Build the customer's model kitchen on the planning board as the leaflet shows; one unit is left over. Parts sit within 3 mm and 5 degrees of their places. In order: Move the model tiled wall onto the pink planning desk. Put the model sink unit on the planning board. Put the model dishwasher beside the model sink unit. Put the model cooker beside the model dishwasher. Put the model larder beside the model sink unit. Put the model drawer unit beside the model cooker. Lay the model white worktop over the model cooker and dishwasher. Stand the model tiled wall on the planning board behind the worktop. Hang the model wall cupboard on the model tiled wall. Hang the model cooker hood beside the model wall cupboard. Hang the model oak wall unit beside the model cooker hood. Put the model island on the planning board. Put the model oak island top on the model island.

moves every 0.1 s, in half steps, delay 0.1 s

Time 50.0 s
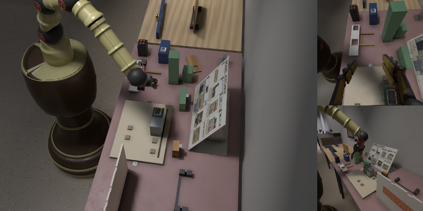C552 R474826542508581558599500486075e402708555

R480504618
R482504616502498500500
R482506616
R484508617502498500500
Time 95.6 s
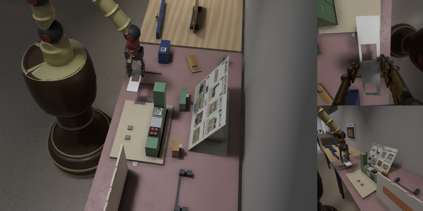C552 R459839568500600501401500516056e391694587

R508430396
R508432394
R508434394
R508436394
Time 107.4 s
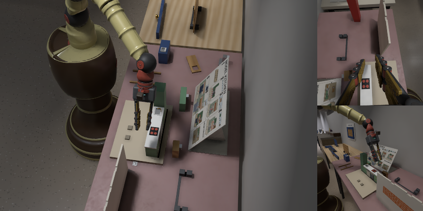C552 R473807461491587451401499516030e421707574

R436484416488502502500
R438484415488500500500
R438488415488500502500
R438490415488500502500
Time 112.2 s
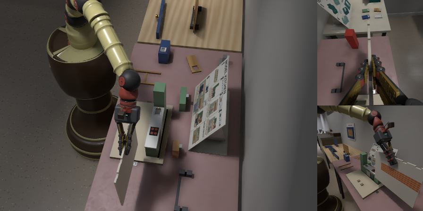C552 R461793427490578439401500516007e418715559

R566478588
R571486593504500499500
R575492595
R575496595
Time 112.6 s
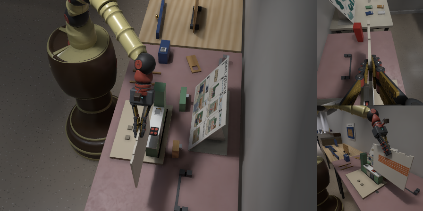C552 R475789444490580440401500516007e423709569

R573502595502500500500
R570508598504500499500
R562512599
R550524600504498499500
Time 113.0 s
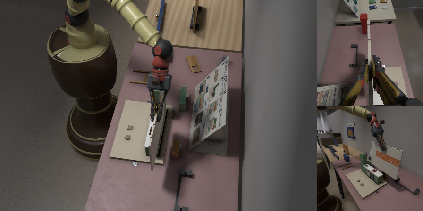C552 R491790464489580441401499517007e429706578

R536532602
R518544601504500499500
R505554594
R493560570504500499500
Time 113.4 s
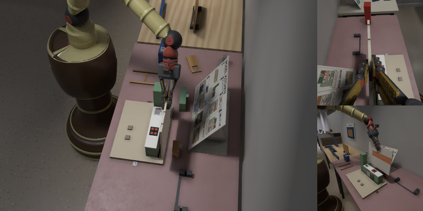C552 R500797484490581442401499516007e431703588

R488558544
R485554522
R483548510
R489528506
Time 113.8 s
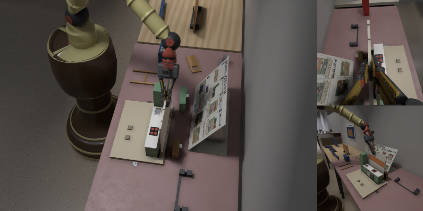C552 R499810495490582443401499516007e431704591

R491512505
hold
R496496503
hold
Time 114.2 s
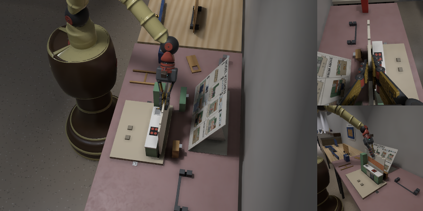C552 R497815495490582444401499516007e432705590

hold
hold
R498498502
R496504503
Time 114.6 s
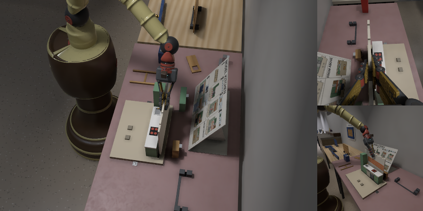C552 R497815495490582444401499516007e432705590

R496508503
R496506503
R496504503500500502500
R494502503501500504500
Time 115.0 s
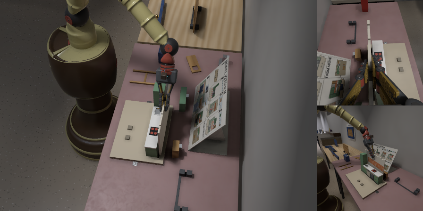C552 R497817495490582444401499516007e432706589

R493500505503500506500
R492500503
R492500503504500503500
R492500503503500506500
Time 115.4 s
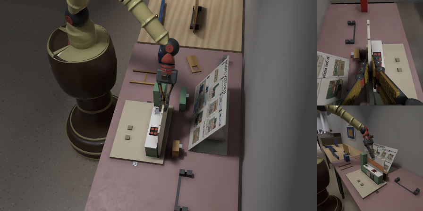C552 R496818495488582443401496516007e433706589

R492500501503502506500
R494498497
R495498495500500502500
R495498493500500500500
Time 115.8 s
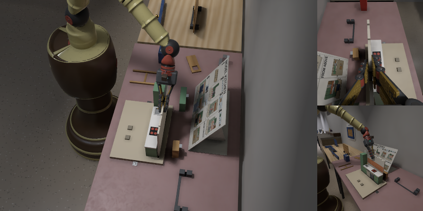C552 R496819495487582445401495516007e433707589

R495496493
R495496491498500498500
R495494491
R495494491498500498500
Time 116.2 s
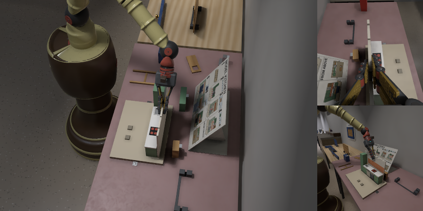C552 R495820492488582444401496516007e433707588

R495494491
R495496495497502496500
R496500503494502499500
R497500508492500499500
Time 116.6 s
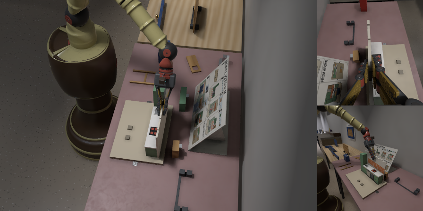C552 R495820491489582444401498517007e433707586

R500502512492498499500
R500500512492500499500
R497500510494500499500
R497500510494500499500
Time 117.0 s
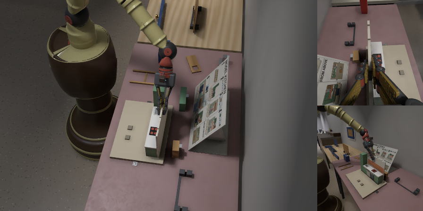C552 R495821493489579440401499516007e433708588

R498502512
R500504512496500501500
R499504508
R497506506
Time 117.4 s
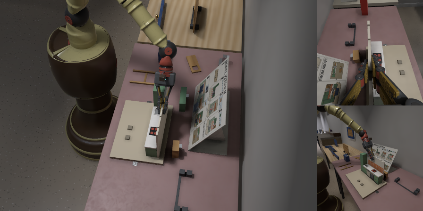C552 R495823495490577438401499516007e433708590

R497506506
hold
hold
hold
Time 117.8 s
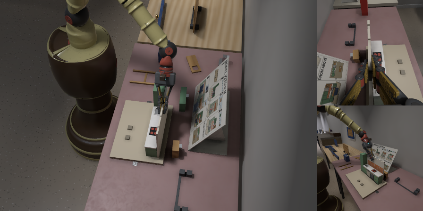C552 R495823495489577437401499516007e434709590

R496498499502502500515
R496496501
hold
R496496501
hold
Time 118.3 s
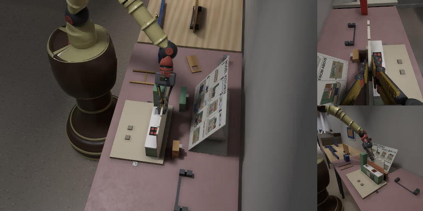C552 R495823495489577437401499516010e434709590

hold
hold
hold
hold
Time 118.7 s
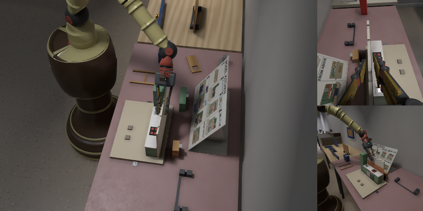C552 R495823495489577438401499516022e434709590

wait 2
R499492504
R499488510
R501474520
R502460532
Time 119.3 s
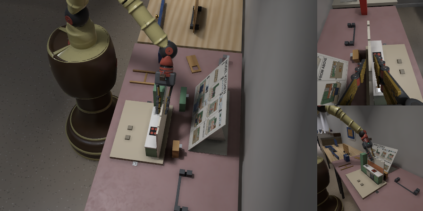C552 R495823496489577438401499516022e434708590

R505448540
R504446546500500500505
R509442553502500500500
R516442562502498500514
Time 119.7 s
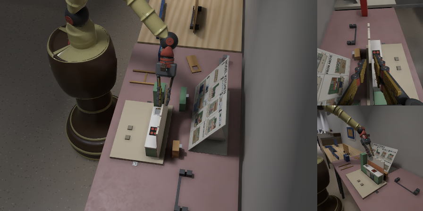C552 R496814503489577437401499516022e430703596

R526456573
R533470580502500500524
R542490589504498499500
R549504592504498499527
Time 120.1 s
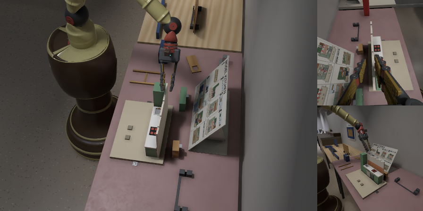C552 R502805518490578438401500515029e428698604

R546522591504498499500
R544534585502498500519
R539550580502498500500
R539560578504498499504
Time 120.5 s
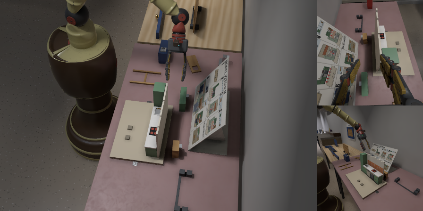C552 R512809536491579439401499514063e434700610

R534572572504498499500
R531578568504496499500
R528584561
R527582549504498497500
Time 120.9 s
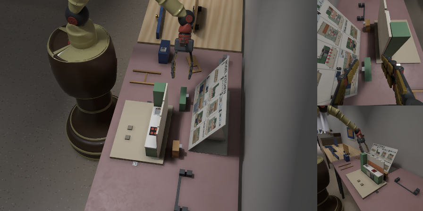C552 R520824551492580441401499512067e443707614

R518582530504498497500
R513574508
R503562490502498500500
R497548478
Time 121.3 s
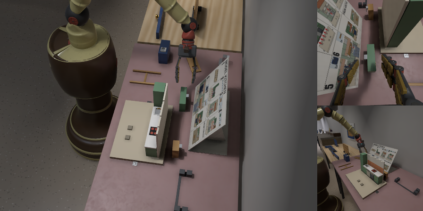C552 R525841558493581442401499511067e452716615

R495526480
R497510490
R498500498
hold
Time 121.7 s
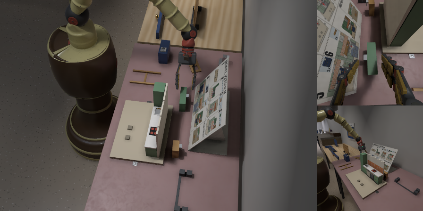C552 R525849554493581442401499511067e455720612

hold
hold
R498500498
R497506496
R496520488
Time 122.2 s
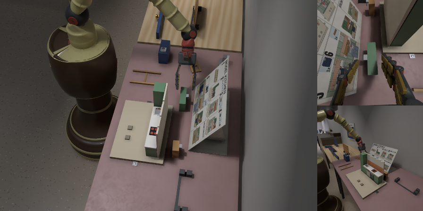C552 R525849554493581442401499510067e455720612

R495532480
R495540474
R494538473500500498487
R495526478
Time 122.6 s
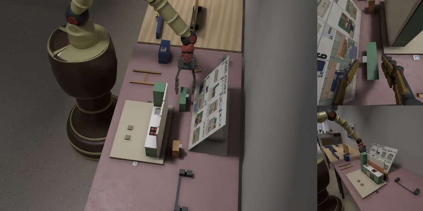C552 R524856550493581442401499511067e458724609

R496514488
R497502496
hold
R498496502
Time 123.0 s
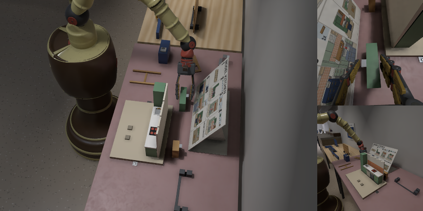C552 R524861547494581442401500511055e459727607

R498496502500500500482
hold
hold
hold
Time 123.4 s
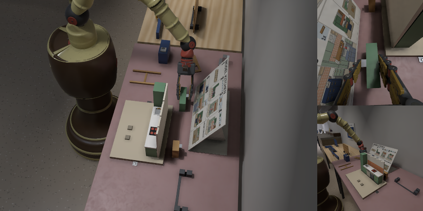C552 R524860547494581442401500511045e459727607

hold
hold
hold
R498496502500500500490
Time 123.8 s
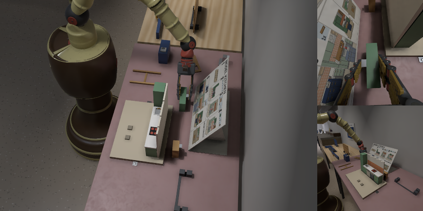C552 R524860547494581442401500511044e459727607

hold
hold
hold
hold
hold
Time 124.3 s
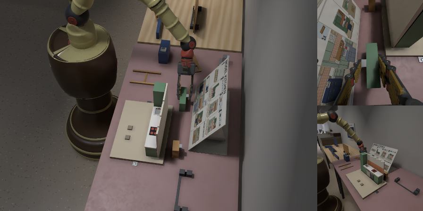C552 R524860547493581442401500511044e459727607

hold
R498492500
R498484500
R498466500
R496448499
R494428489
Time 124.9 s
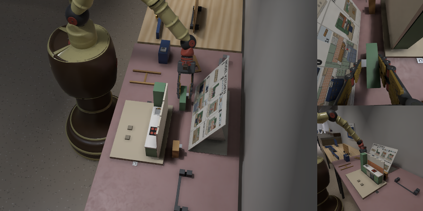C552 R524856547494581442401500511044e458725607

R493418477
R493408461500502500500
R491402449
R488398443500504502500
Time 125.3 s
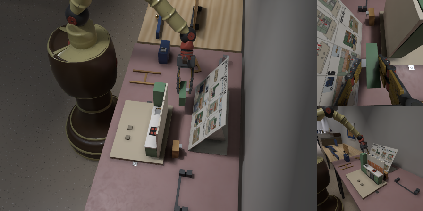C552 R523839540494582442401500511044e451716607

R486398441
R484404442
R482408442498502500500
R476408441
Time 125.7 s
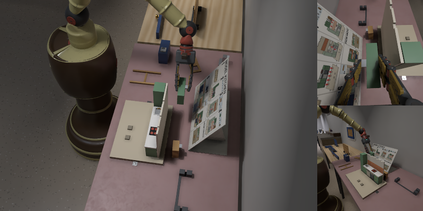C552 R520820528492582443401499512044e444708603

R468410440
R454414440500502500500
R444422441
R434438444498502500500
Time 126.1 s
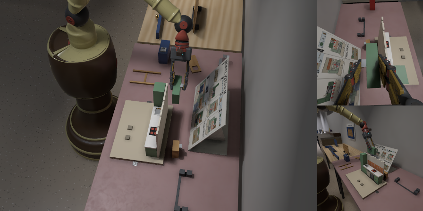C552 R513802515492582443401500514044e436702601

R427458449498502500500
R421488456
R422512462500502500500
R440536474
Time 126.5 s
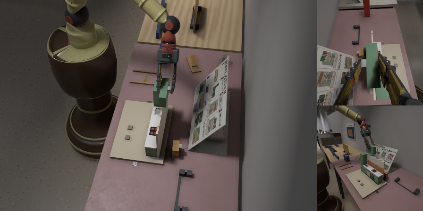C552 R497796504492582443401500514044e426696599

R462548487498502500500
R484554502498502502500
R499548510
R503530510
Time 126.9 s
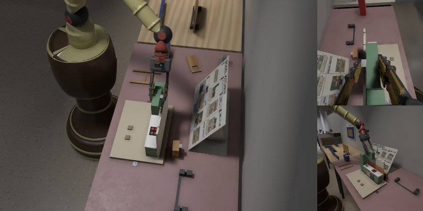C552 R491807502490582443401499516044e424698597

R501512506
R497500504
hold
R498496502
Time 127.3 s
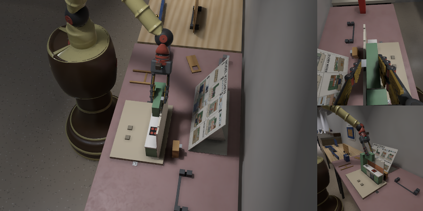C552 R491811503490582443401499516044e426699596

hold
hold
hold
R498498502
R501500504
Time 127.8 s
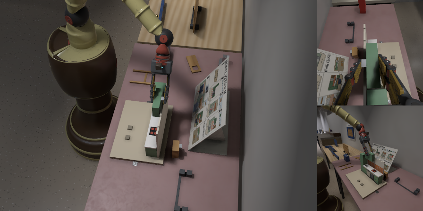C552 R491811503490582443401499516044e426699596

R503504506
R505506507
R505506505
R503506504
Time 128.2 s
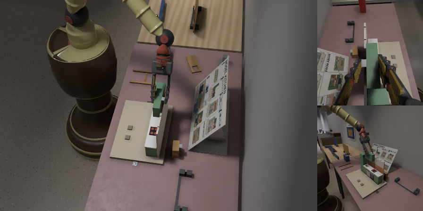C552 R492812503490582443401499516044e427700596

R499506504
R498506502
R498506502
R498508502
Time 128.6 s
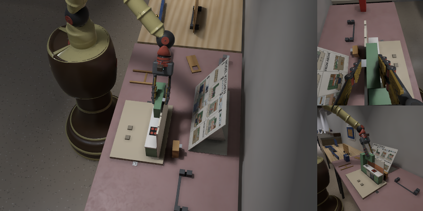C552 R493814503490582443401499516044e428701595

R498508502
R498508502
R498506502
R496506503
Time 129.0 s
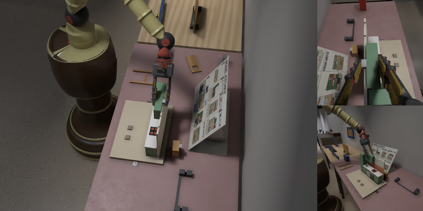C552 R493817503490582443401499516044e429702595

R496508503
R498508502
R498496502
hold
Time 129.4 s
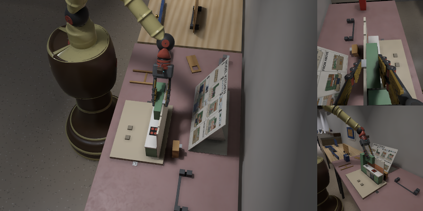C552 R493818503491581442401500516044e429703594

hold
hold
hold
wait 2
R497498506
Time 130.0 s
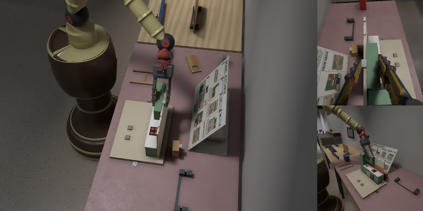C552 R493818503490581443401499516044e429702594

R497498510
R497500510
R497500504
R498502500
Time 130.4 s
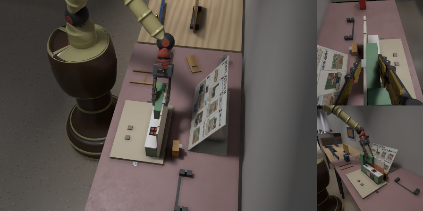C552 R493819505490581443401499516044e429702595

R498504500
R498504500
R496500503
R496500503
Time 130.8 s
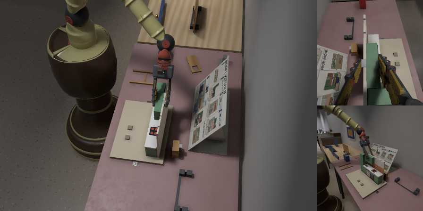C552 R493820504490582443401499516044e430703594

hold
hold
R498498502500500500515
R498496502
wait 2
